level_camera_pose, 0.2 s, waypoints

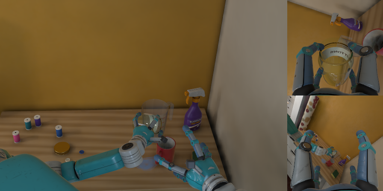R 123 707 711, -49 7 87, 87 14 48, 126, tips 0 -73 123, 72 0 123, 0 72 123, -72 0 123. L 61 971 1124, 34 14 93, 79 49 -36, 93, tips 0 49 123, 44 0 123, 0 -57 124, -61 0 124. Camera 1178, 2 60 80, 100 -3 0
R531677428451507587587514548126t500500500i500500500m500500500r500500500 L515743531534514593579549464093t500500500i500500500m500500500r500500500

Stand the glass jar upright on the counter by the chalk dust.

L510744530536516592588525461078t500487499i473494494m500530498r532493500
